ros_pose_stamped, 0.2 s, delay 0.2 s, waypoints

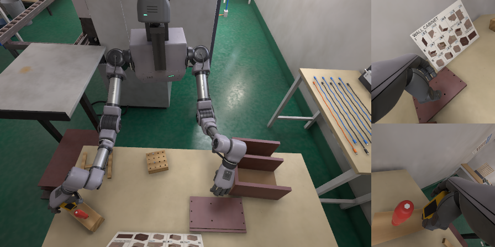R 670 -478 928, 2 -5 -100, 27 -96 5, 63, tips 15 8 124, 24 85 126, 5 86 125, -14 86 122, -36 86 109. L 675 203 977, -6 -14 -99, -92 39 0, 36, tips 15 -21 124, 23 -72 125, 5 -72 125, -13 -73 121, -34 -74 109. Base. Camera 960 -3 1855, -60 11 -79, 14 99 3
right_pose: {position: {x: 0.6702, y: -0.4783, z: 0.9284}, orientation: {x: 0.990, y: 0.137, z: 0.008, w: 0.025}}
right_gripper: {position: 0.0625}
right_thumb: {thumb_x: 0.0150, thumb_y: 0.0081, thumb_z: 0.1244}
right_index: {index_x: 0.0240, index_y: 0.0854, index_z: 0.1257}
right_middle: {middle_x: 0.0050, middle_y: 0.0859, middle_z: 0.1252}
right_ring: {ring_x: -0.0143, ring_y: 0.0860, ring_z: 0.1217}
right_little: {little_x: -0.0362, little_y: 0.0858, little_z: 0.1091}
left_pose: {position: {x: 0.6751, y: 0.2029, z: 0.9774}, orientation: {x: 0.549, y: -0.832, z: 0.043, w: 0.064}}
left_gripper: {position: 0.0361}
left_thumb: {thumb_x: 0.0146, thumb_y: -0.0211, thumb_z: 0.1242}
left_index: {index_x: 0.0228, index_y: -0.0722, index_z: 0.1251}
left_middle: {middle_x: 0.0050, middle_y: -0.0722, middle_z: 0.1250}
left_ring: {ring_x: -0.0131, ring_y: -0.0726, ring_z: 0.1215}
left_little: {little_x: -0.0336, little_y: -0.0735, little_z: 0.1094}
base: {forward: 0.0000, left: 0.0000, turn_left: 0.000}

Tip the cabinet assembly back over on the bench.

right_pose: {position: {x: 0.6707, y: -0.4790, z: 0.9699}, orientation: {x: 0.990, y: 0.137, z: 0.009, w: 0.025}}
right_gripper: {position: 0.0635}
right_thumb: {thumb_x: 0.0151, thumb_y: 0.0082, thumb_z: 0.1244}
right_index: {index_x: 0.0240, index_y: 0.0856, index_z: 0.1258}
right_middle: {middle_x: 0.0050, middle_y: 0.0862, middle_z: 0.1252}
right_ring: {ring_x: -0.0145, ring_y: 0.0857, ring_z: 0.1217}
right_little: {little_x: -0.0364, little_y: 0.0850, little_z: 0.1092}
left_pose: {position: {x: 0.6746, y: 0.2024, z: 0.9772}, orientation: {x: 0.550, y: -0.832, z: 0.040, w: 0.063}}
left_gripper: {position: 0.0366}
left_thumb: {thumb_x: 0.0152, thumb_y: -0.0214, thumb_z: 0.1239}
left_index: {index_x: 0.0229, index_y: -0.0727, index_z: 0.1251}
left_middle: {middle_x: 0.0050, middle_y: -0.0721, middle_z: 0.1249}
left_ring: {ring_x: -0.0134, ring_y: -0.0740, ring_z: 0.1214}
left_little: {little_x: -0.0341, little_y: -0.0742, little_z: 0.1089}
base: {forward: -0.0004, left: 0.0003, turn_left: 0.000}
